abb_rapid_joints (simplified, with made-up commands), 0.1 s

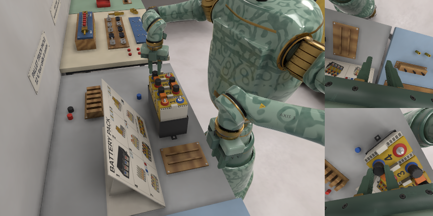R joints 65 52 -60 133 -150 133 150, 352 -212 201, 1 0 -100, -82 58 0, 25. L joints 119 70 -118 129 121 -96 77, 364 301 216, 0 0 -100, 17 99 0, 32. Torso joints 354. Base. Camera 675 588 772, -30 -67 -68, -91 40 1
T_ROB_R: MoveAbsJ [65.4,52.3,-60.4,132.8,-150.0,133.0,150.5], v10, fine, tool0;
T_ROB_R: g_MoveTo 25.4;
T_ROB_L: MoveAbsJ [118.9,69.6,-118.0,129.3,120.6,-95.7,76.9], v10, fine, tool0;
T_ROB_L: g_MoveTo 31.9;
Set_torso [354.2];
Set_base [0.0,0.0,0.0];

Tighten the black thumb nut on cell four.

T_ROB_R: MoveAbsJ [69.5,53.3,-65.2,132.5,-145.6,128.0,129.3], v200, fine, tool0;
T_ROB_R: g_MoveTo 40.4;
Set_base [-0.1,0.0,0.0];
